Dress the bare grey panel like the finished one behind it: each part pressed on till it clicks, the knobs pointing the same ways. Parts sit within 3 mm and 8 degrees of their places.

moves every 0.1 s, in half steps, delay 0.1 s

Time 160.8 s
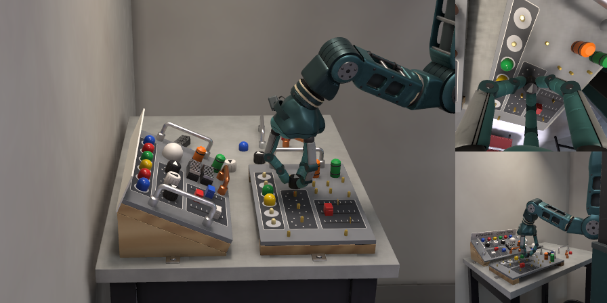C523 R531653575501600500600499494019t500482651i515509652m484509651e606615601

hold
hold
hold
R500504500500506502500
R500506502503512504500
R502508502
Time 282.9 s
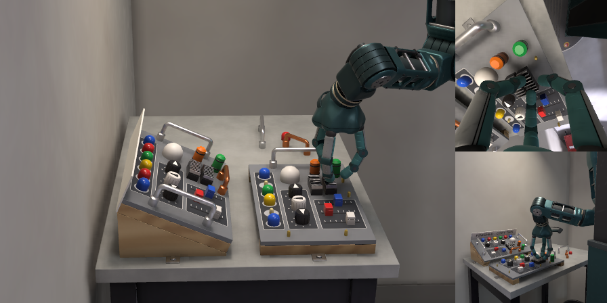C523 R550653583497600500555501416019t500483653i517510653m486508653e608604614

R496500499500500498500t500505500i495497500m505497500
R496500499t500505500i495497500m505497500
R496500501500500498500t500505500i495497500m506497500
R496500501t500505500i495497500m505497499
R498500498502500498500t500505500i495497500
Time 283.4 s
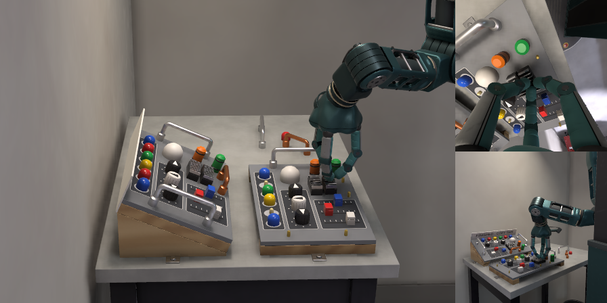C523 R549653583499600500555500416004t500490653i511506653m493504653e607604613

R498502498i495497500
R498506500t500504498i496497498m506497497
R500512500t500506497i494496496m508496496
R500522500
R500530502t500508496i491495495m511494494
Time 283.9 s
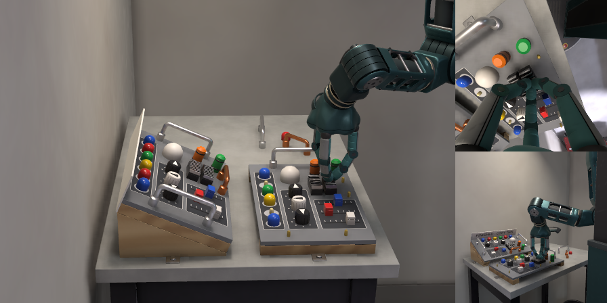C523 R548653583499600500555501416000t500492653i507504653m494504653e606604612

R500530502t500508496
R500530502t500509496i490494495m511493494
Rt500510495i489494494m512493493
Rt500511495i488493493m514492492
R500526502
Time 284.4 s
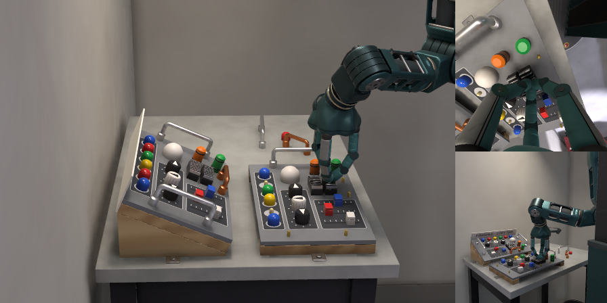C523 R548654583498600500555501416000t500493653i507504652m494503653e606604612

R500510502t500504497i494496496m507496495
R499490504499502496500t500492499i505503499m495503499
R498474521500504498500t500484500i513507500m486508500
R496462542498508502500t500485500i513508500m486508500
R493462569496516503500m490506501
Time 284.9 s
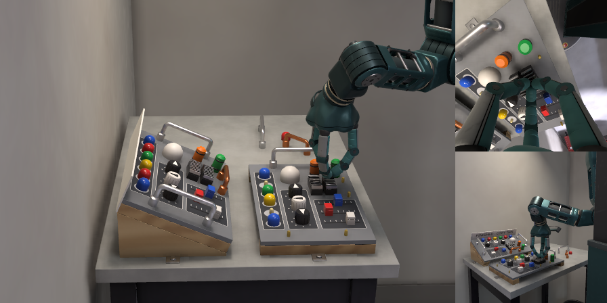C523 R548650586500600500553500415016t500482652i514508652m486508652e608604613

R487468590495522505500t500497500
R485480601495524505500
R484492603495524505500
R482504605495522505500i500500501
R482514605495518505500
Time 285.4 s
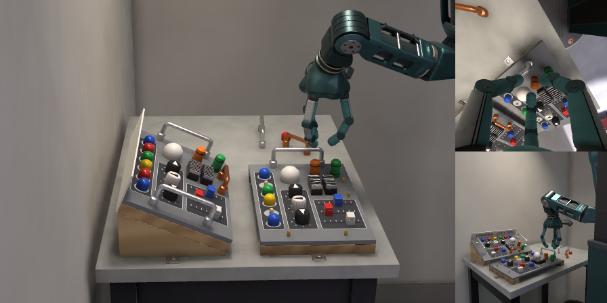C523 R544644611495600494535496406030t500476652i521512652m480512653e617603606

R484520603495514505500
R484522605495512507500
R484522605495508507500
R483524599497504505500
R487526578499502504500
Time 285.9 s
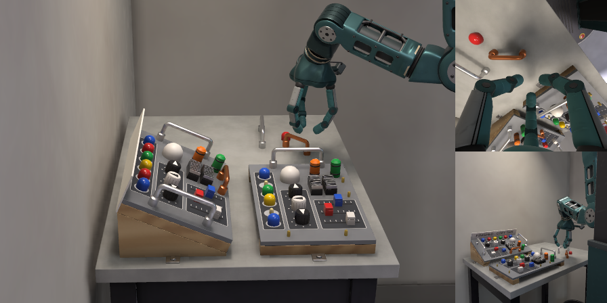C523 R541649636490599489525492404030t500476652i521512653m480512653e610604599

R490524553499500504500
R495518525
R500510508
R500506500
hold
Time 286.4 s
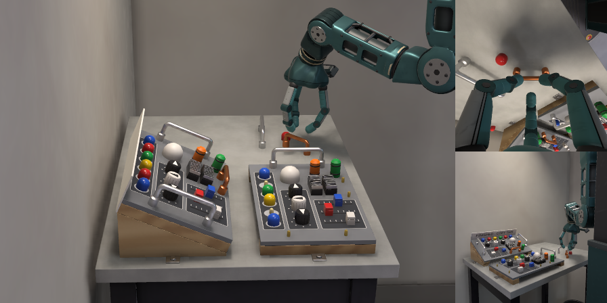C523 R539654649487598488525491404030t500476652i521512653m480512653e603605600

hold
hold
R500514500t500505500i495497500m504497500
R500528500500502500500
R502530500t500505500i495497500m505497500
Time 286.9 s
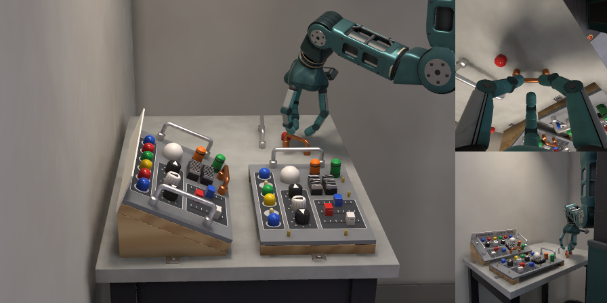C523 R539657648487598488524491403023t500480652i517510653m482510653e604605600

R500522500t500505500i495497500m505497500
R500512500t500505500i495497500m505497500
R500504500t500505500i494497499m505497500
Rt500505500i494497499m501500499
Rt500505500i494497499
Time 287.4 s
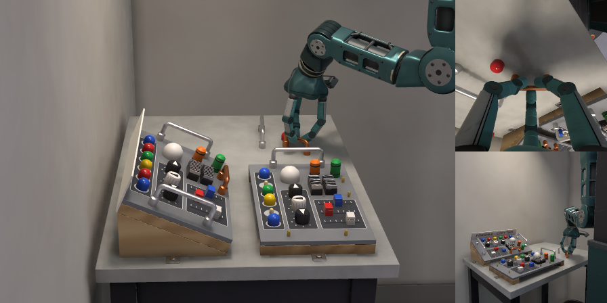C523 R539660648487598488524491403012t500486653i512507653m486508654e604605600

Rt500506500i494497499
Rt500506499i494497499m502499499
Rt500502499i497498499m504498499
Rt500501498i497498498m505497498
hold
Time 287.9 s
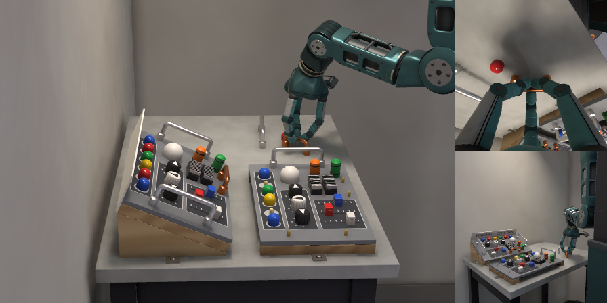C523 R539661648487598488524491403007t500491653i508504653m484509653e604605600

Rt500502499
hold
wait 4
R500486498500492500500
R499474496502484500500
R498476492502478500500
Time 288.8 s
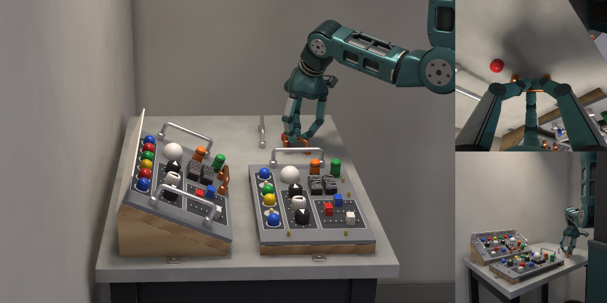C523 R539659648488598488528492404007t500491652i508504653m485509653e604605599

R498484490500472500500
R498492490500468500500
R498498490500468500500
R498502488498468500500
R498504490498470500500
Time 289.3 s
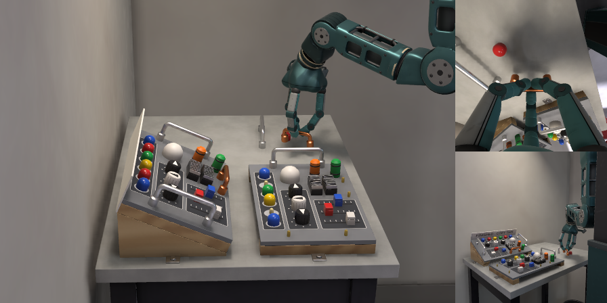C523 R538656645492599486553492415007t500491652i508504653m485509653e605605599

R498506492500476500500
R499508494500482500500
R501510496
R500508500
hold
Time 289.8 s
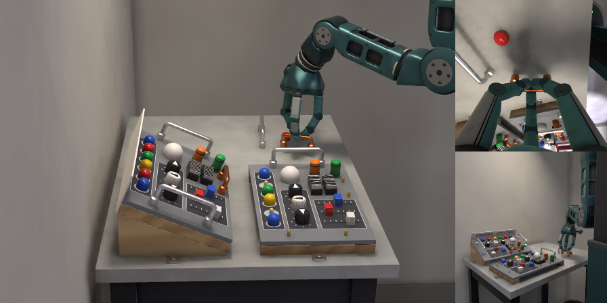C523 R538658644494599484566491426007t500491652i508504653m485509653e605605599

R500500500
hold
hold
R501508504487498505500
R501514504477500507500
R499514504483502505500t500501499
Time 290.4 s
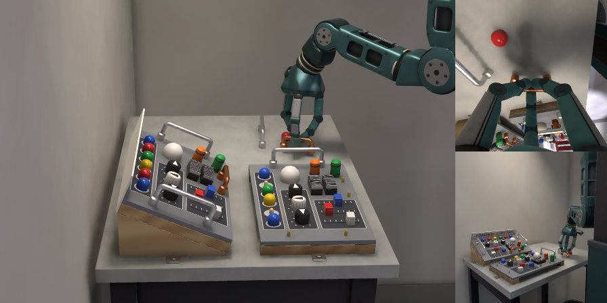C523 R538660644492597475567487426007t500491652i508504653m484509653e602605600

R498510502
R500504500500500500500
hold
hold
Ri498499499m504498498
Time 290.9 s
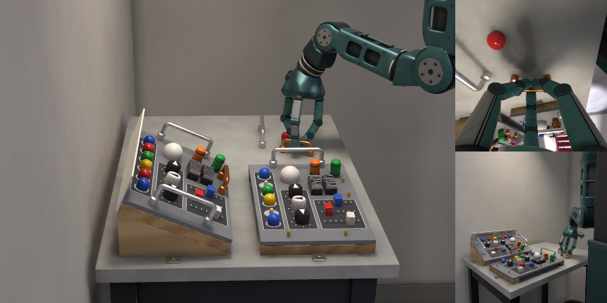C523 R538661644491596473566486427007t500491652i507504653m485509653e602605600

hold
hold
Rt500500499i499500499
R500498500t500495501i504502500m501500499
R500496500t500490501i509505500m498501499
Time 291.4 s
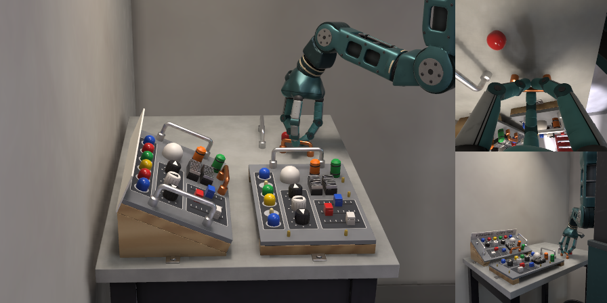C523 R538661644491596473566485427009t500489652i508505653m484509653e602605600

R500492500t500489501i510506500m497502500
R500484502t500492500i508505500m497502500
R502478502
Rt500499500
R500496500
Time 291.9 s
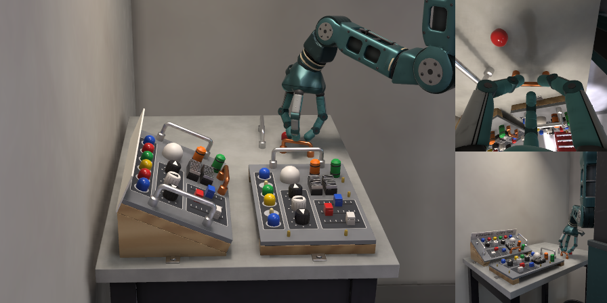C523 R538657644491596473566486427027t500478653i519511653m481511653e602605600

hold
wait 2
R500492500502506498500t500498500i502501500m498501500
R502484500503516495500
R502484498504524491500
R499488494506530489500
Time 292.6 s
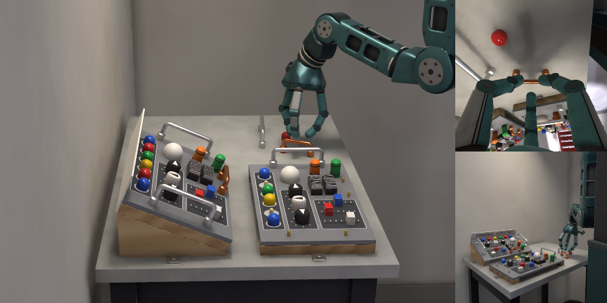C523 R539655644491596475560485421030t500476653i521512653m480512653e602605600

R497494495506532491500
R497496496506534491500
R499498496506534491500
R497498496506534491500
R497500496508534490500
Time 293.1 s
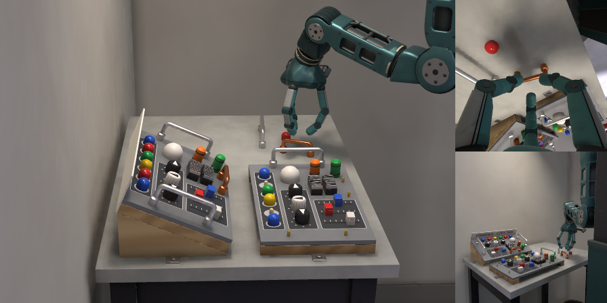C523 R538654643494598482534486407031t500476653i521512653m479512653e602605601

R497500496509534492500
R499500496507534493500
R499500496507534493500
R499500496509534494500
R499500496509532494500
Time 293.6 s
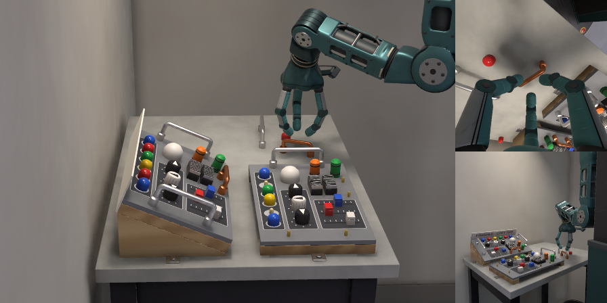C523 R538654642497600492499492400031t500476653i521512653m479512653e599605604

R497500495507532495500
R497502496507532496500
R499502496507526496500
R500500498504520497500
R500502498
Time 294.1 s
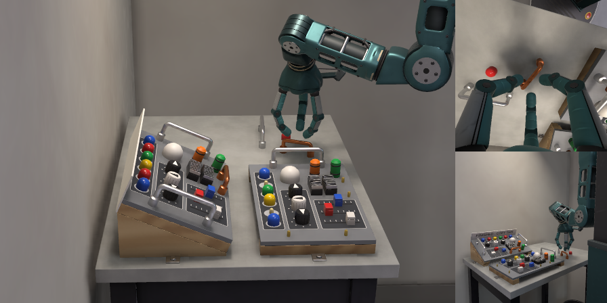C523 R538654642499600499473499404031t500476653i521512653m479512653e596605605

R500506500500504500500
hold
hold
hold
R500500498500504498500
R499500496500506498500
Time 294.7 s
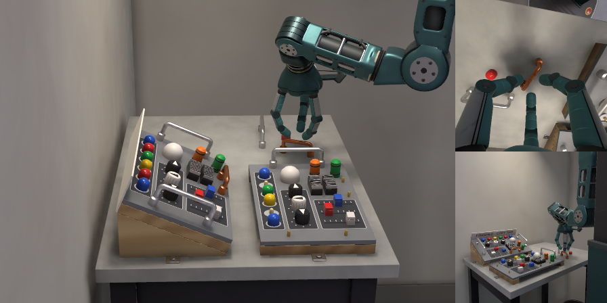C523 R538655641500600500467500405031t500476653i521512653m479512653e594605605

R497500496500504500500
R497500496
hold
hold
hold
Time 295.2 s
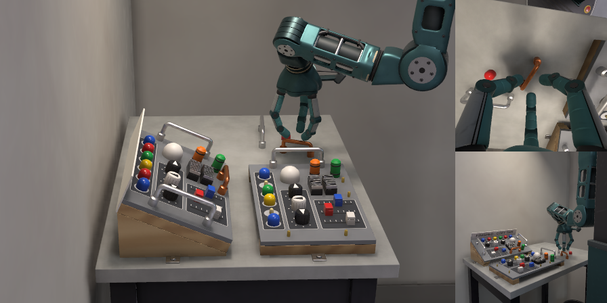C523 R537655641500600500465500406031t500476653i521512653m479512653e594605605

R500514500t500506500i495497500m505497500
R500526500500502500500
R500528500t500506500i495497500m505497500
R500522500t500506500i495497500m505497500
R500512500t500506500i495497500m505497500
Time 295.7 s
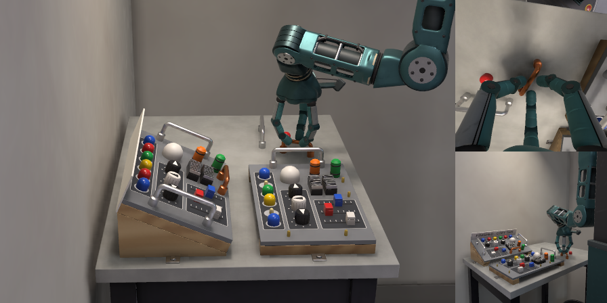C523 R537660641500600500464500407017t500484653i515509653m485509653e594605605

Rt500506500i495497500m505497500
Rt500500499i499500499m503498499
Rt500504498i496498498m504498498
hold
hold
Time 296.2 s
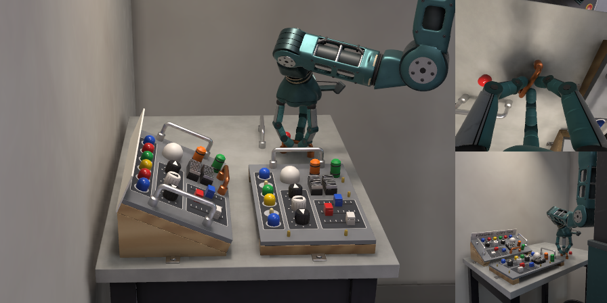C523 R537660641500600500464500407012t500485653i513507653m488507653e594605605

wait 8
Ri498498499m502498498
hold
hold
R498478492500492500500i498498499m502498499
R494456481500482500500i498498499m501498499
R491452467500474500500i499498499m501498500
R489460457500466500500i499497499m501498500
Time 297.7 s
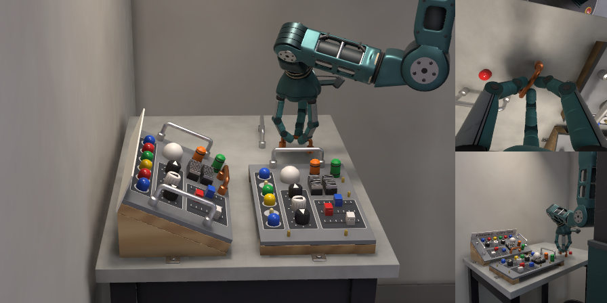C523 R536654638500600500472500404012t500485653i513507653m488507652e595605605

R487466456500462500500i499498499m501498499
R487468456500462500500i498498499m501498499
R489470455498462500500i498498499m501498499
R491472455498464500500i498498499m501498499
R493472454500464500500t500505498i498498499m501498499
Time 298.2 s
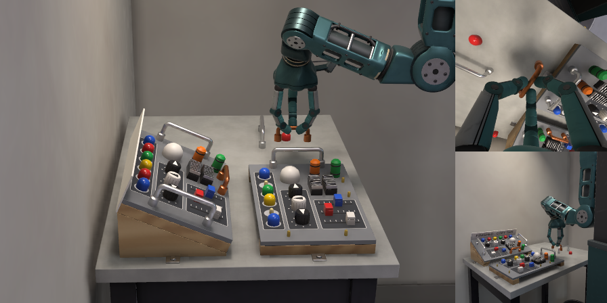C523 R533645626500600500507500400013t500485653i513507653m487507653e598605604

R495470454500462500500i498498499m501498499
R497470456498462500500i498498499m501498499
R499472455498462500500i498498499m501498499
R503480455500462500500i498497499m501498500
R507490454500464500500i498497499m501498500
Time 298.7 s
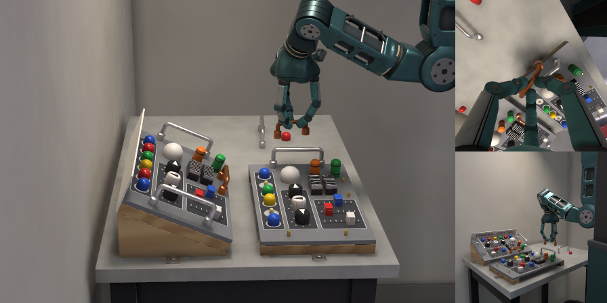C523 R532638613500600501542501409013t500485653i513507653m487507652e601605605

R509496455498464500500i498498499m501498499
R514500456498462500500i499498499m502498499
R518502458498462500500i499498499m501498499
R520504459500462500500i498498499m501498499
R525504462500464498500i498497499m501498499
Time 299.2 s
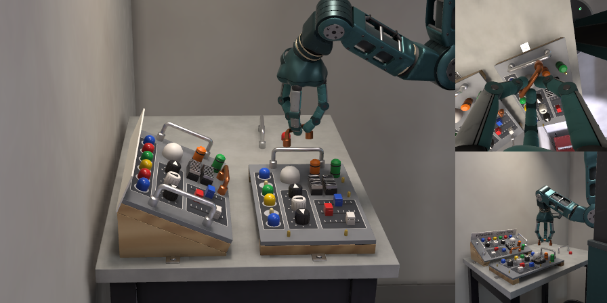C523 R536637601500600500571501429013t500485653i513507653m487507653e607605608

R528506464500464498500i498497499m501498499
R530506466498462500500i498497499m501498499
R532506467498462500500i499498499m501498499
R535506471498462500500i499498499m501498500
R537508472498464500500i498497499m501498500
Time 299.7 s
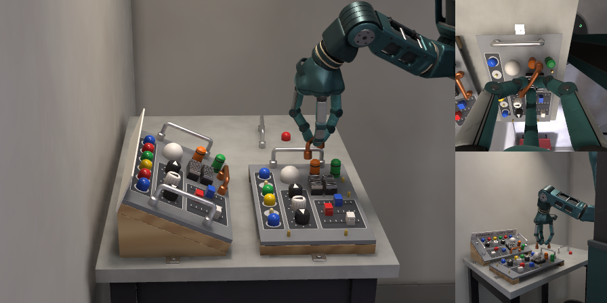C523 R544639591500600500591500459013t500485653i513507653m487507652e616603614

R540508476500464500500i498497499m502498499
R538508478500462500500i498497499m502498499
R538516478498462498500i499498499m501498499
R537526480498464498500i499497499m501498499
R530536486500472500500i498497499m501498499
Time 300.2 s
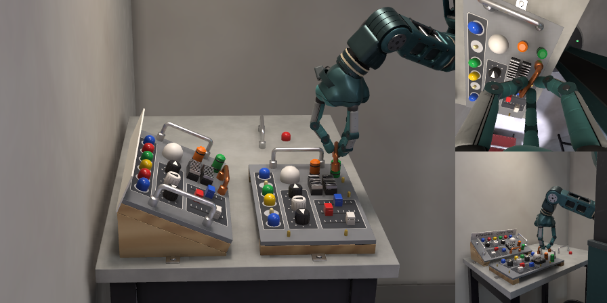C523 R554642585500600500600500493012t500485653i513507653m487507653e623599625

R519540492500482500500i498497499m501498499
R509530496i498497499m501498499
R502514498i499497499m501498499
R500504500i499497499m501498499
Ri498497498m501498499
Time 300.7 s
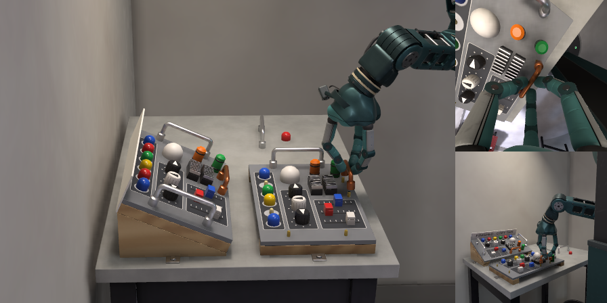C523 R558649583500600500600500504012t500485653i513507653m487507653e624597628

Ri498497498m501498499
Ri499498499m501498500
R500500500500500502500t500504498i497498499m503498499
R500502500500498508500
R502506500499498515500
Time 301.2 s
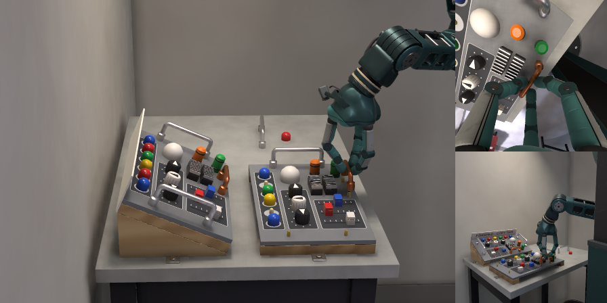C523 R558649583499600500600501504012t500485653i513507653m487507653e624597629

R502508500
R500510502
R500512500
R500514500
R500510500
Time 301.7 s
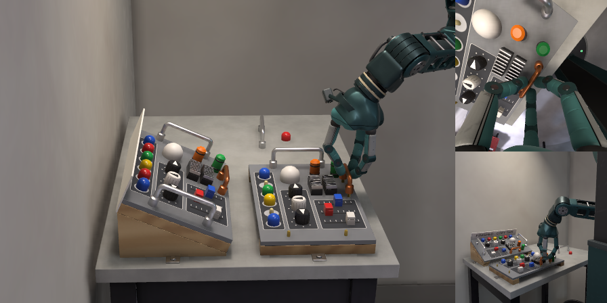C523 R558652583493600500600507505012t500485653i512507653m488507653e624596633

R500504500
hold
hold
Rt500503499i498499499m502499499
Rt500501500i499500500m501500500
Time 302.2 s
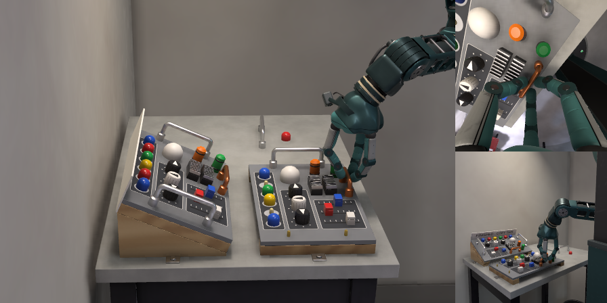C523 R558653583493600500600507505012t500485653i512507653m488507653e624596633

Rt500499500i501500500m499500500
Rt500499500i501501500m499501500
Rt500498500i502501500m498501500
Rt500498500i503502500m497502500
Rt500495499i505503500m495503500
Rt500497499i503502500m496502500
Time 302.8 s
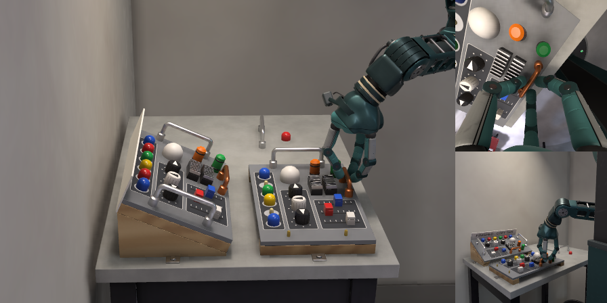C523 R558653583493600500600507505017t500482654i514508653m486508653e624596633

hold
hold
Rt500501500
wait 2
R500484500
R500470500
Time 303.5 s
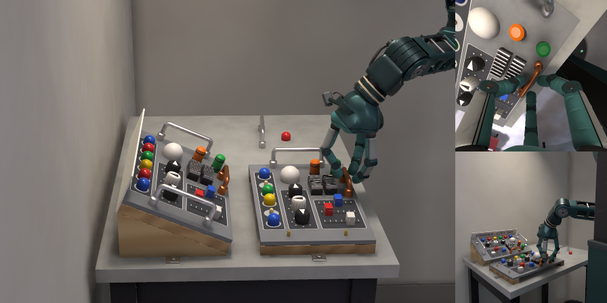C523 R558652583493600500600507505024t500480653i517510653m482510653e624596633

R500478500
hold
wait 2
R498498500t500506500i495497500m505497500
R498496498502500498500
R498498498501500496500t500506499i495497499m505497499
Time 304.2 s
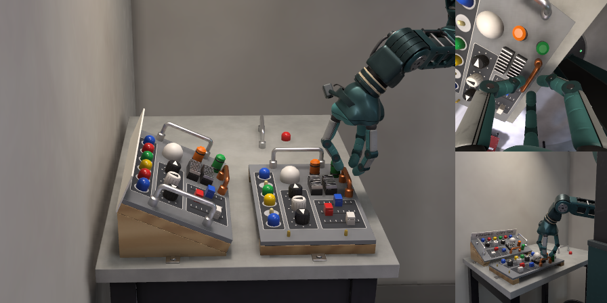C523 R558649583493600500600507505018t500483653i515509653m484509653e624596632

R496500501499500494500t500506499i494497499m506497499
R496502501499500494500t500505500i495497500
R496502499501500496500t500504500i496498500m504498500
R498502498501500496500t500505500i495497500m504498500
R498502500499500496500t500505500i495497500m504498500
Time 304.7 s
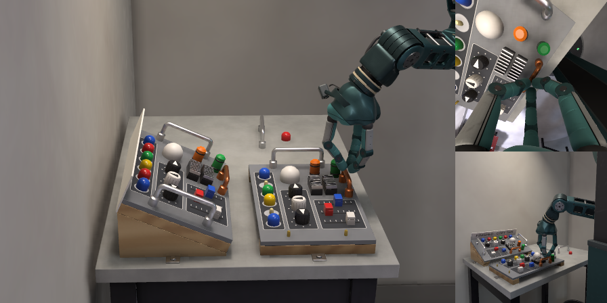C523 R557649583498600500600502505002t500491652i508505653m491505652e624597628

R498508500499500496500m504497500
R500514500t500503498i495497497m504498498
R500522500t500506497i493496496m506496497
R500532500
hold
